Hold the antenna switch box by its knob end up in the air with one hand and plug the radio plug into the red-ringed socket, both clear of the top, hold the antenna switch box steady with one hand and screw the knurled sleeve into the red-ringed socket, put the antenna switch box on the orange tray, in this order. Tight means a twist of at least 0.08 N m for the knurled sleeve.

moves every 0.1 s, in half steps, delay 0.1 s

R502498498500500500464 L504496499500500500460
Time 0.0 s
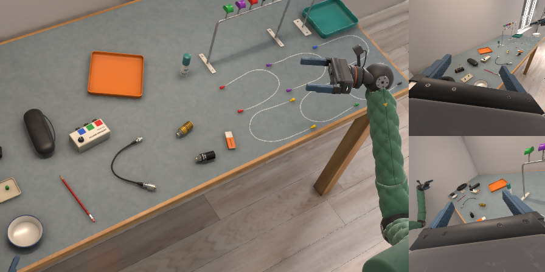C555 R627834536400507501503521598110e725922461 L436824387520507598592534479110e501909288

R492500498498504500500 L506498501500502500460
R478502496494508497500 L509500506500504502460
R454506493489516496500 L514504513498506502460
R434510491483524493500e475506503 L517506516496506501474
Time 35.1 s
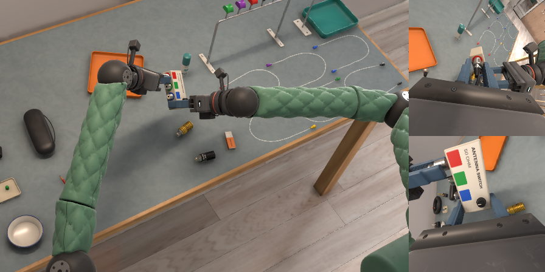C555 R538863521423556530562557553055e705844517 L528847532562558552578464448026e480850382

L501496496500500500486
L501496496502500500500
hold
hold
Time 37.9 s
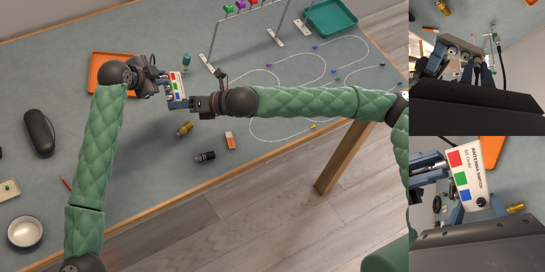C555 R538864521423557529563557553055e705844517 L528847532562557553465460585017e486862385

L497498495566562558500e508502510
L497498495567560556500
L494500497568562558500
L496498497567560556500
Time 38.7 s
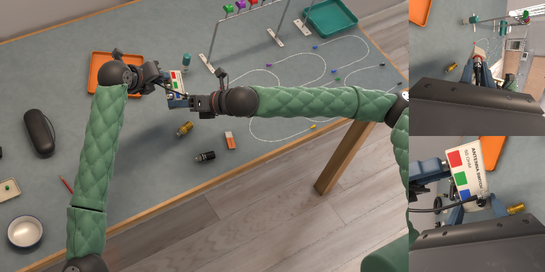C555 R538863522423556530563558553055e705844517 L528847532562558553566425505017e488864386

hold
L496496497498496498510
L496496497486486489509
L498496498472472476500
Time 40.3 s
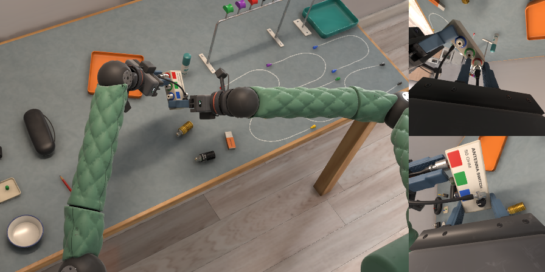C555 R538863521423556530562558553055e706844517 L528847532562558553427517567026e486861385

L499494496431438444500
L501496496432436442500
L500496498432436442500e501494506
L498496498431436444500
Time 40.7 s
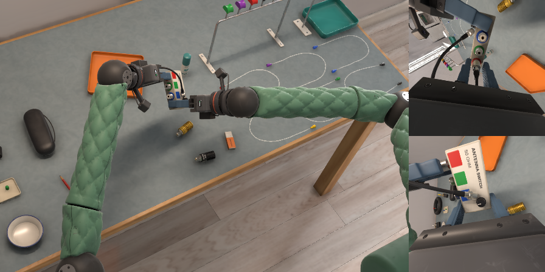C555 R538863521423556530562558552055e705844517 L528847532562558553429570506026e485859384

L499496496428434441500
L501498496430436440500
L500496498430436442500e503492507
L498496498431436444500
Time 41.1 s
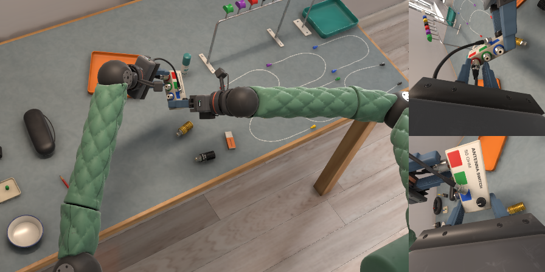C555 R538863521423556530563558552055e705844517 L528847532562558553477578442026e483857383

L498496498432436442500
L501500496432436442500e501492506
L501498496432436442500
L501494496432436442500
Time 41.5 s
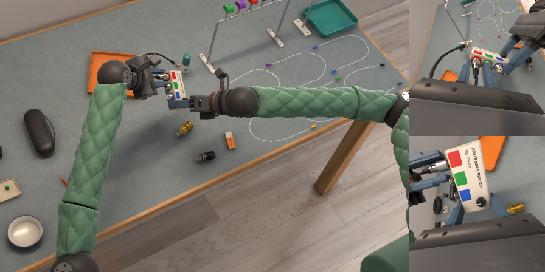C555 R538863521423556530563557553055e705844517 L528847532562558553540534415026e482854382

L501496496432436442500
L500496498437440447500e500488508
L498496498460464466500
L499496496484486487500
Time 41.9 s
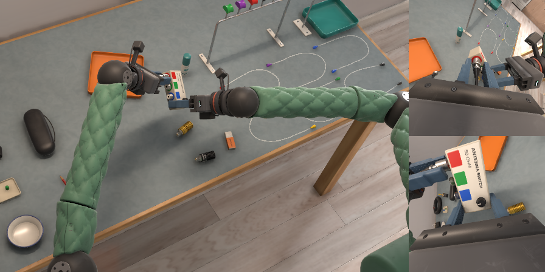C555 R538863521423556530562558553055e706844517 L528847532562558553576471442026e480851382

hold
L501496496502500500486
hold
hold
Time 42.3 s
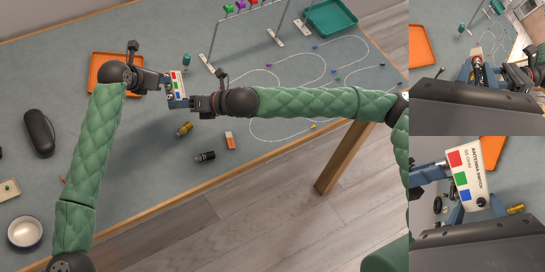C555 R538863521423556530562558553055e705844517 L528847532562558553578463449026e480850381

hold
hold
hold
hold
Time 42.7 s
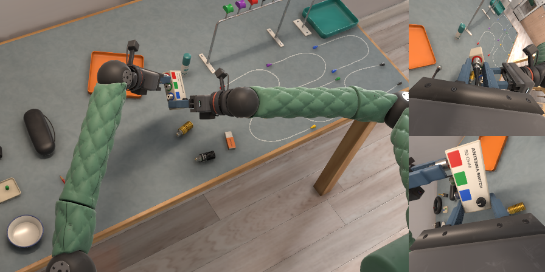C555 R538863521423556530562558553055e706844517 L528847532562558553578463449017e480850381

hold
L500496498506504503493
L500496498528526524504
L501496496552548545500
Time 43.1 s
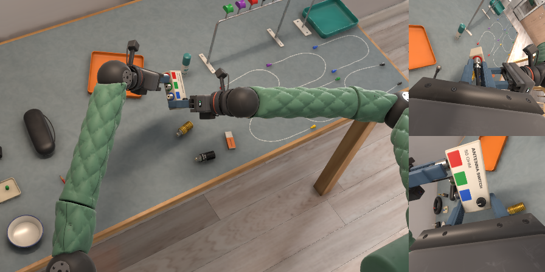C555 R538863521423556530562558553055e706845517 L528847532562558553577464448017e480851382

L501496496563558553500
L501496496567562554500e514516513
L501498496567562554500
L499498496569564556500
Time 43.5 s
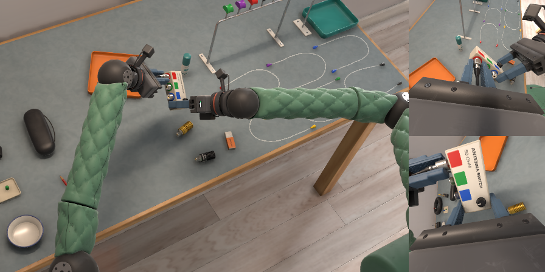C555 R538863521422555531562558553055e706845517 L528847532562558553553520417017e481853382

L501498496567564556500
L501498496567564556500e514512513
L501498494565562555500
L501496494566564558500
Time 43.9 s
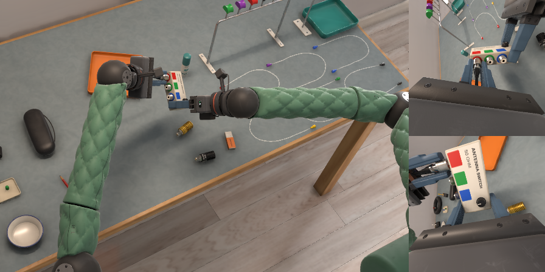C555 R538863521423556530562558553055e706845517 L528847532562558553495571430017e483856383

L503498494568564558500
L501498494567564556500e512510512
L501500494565564555500
L501498494565562555500
